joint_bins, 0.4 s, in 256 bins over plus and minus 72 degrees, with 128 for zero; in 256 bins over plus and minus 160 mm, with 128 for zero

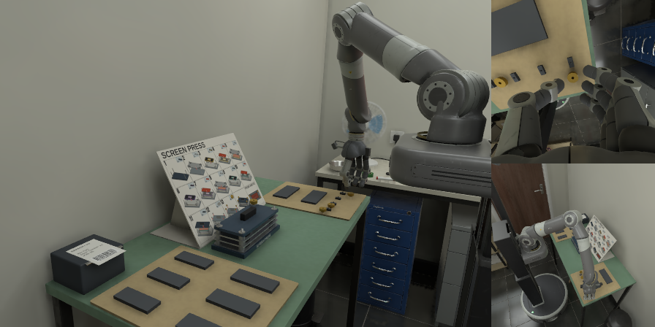R joints 28 55 -36 104 40 44 2, 352 -444 67, 0 0 -100, -32 -95 0, 31, tips 0 -29 176, 30 26 178, 0 26 178, -30 25 178. Torso joints 877. Base. Camera 89 968 481, 46 -85 -24, -88 -48 2

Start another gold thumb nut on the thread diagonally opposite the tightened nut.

131 133 132 126 133 123 126 53 128 128 128 128 128 128 128 128 128 128 128 128 128 128 128 128
